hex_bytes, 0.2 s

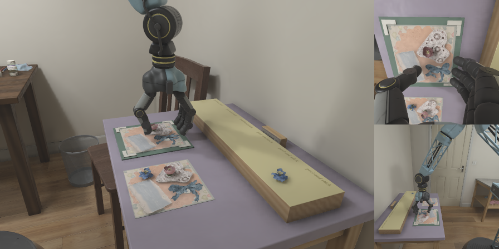R -62 327 706, -2 100 5, 95 0 31, 73, tips 0 -49 176, 30 47 178, 0 47 178, -30 47 177. Base. Camera 373, 0 42 91, 100 -1 0

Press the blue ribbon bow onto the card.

8038017EF800800800837800800800800800800800800800800800800800800800
